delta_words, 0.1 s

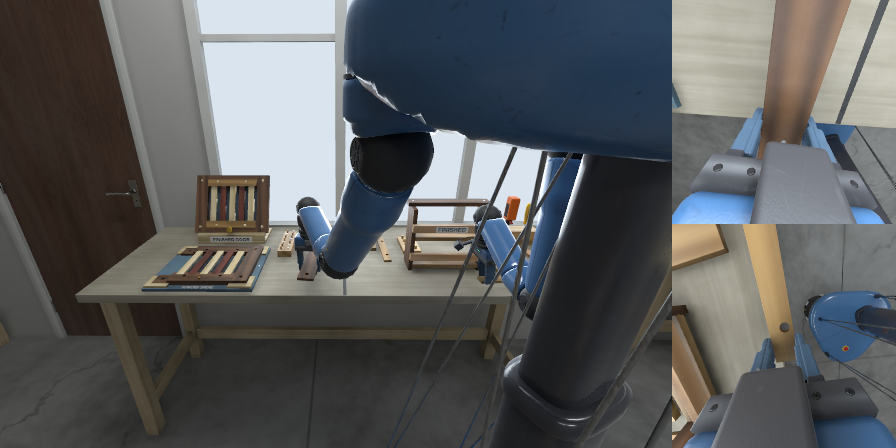R 506 561 882, 17 98 1, 5 0 -100, 31. L -94 560 953, 0 100 0, 99 0 -12, 56. Base. Camera 648, 0 38 92, 100 0 0

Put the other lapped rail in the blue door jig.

R away 1 tipaway 0 close 31 L away 1 tipaway 0 close 10 B530554507
